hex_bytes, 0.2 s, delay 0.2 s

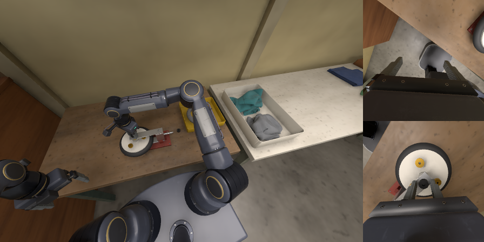R -268 583 336, 0 100 0, -90 0 44, 36. L -418 517 57, 0 100 0, 73 0 68, 110. Base. Camera 1508, 0 80 59, 100 0 0

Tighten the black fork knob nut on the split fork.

8038007FB8038042AEAD2800800800800800800000800800800
